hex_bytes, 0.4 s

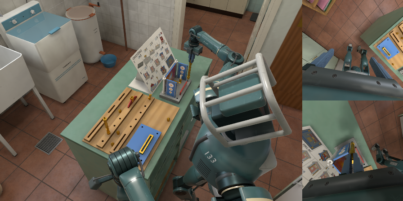R 255 893 1144, 0 100 0, 73 0 -68, 7. L -73 708 243, 0 100 0, -6 0 100, 110. Base. Camera 1108, -1 75 66, 100 1 0

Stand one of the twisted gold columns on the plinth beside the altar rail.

8207FC85D800800800FF9800800800800800800000800800800
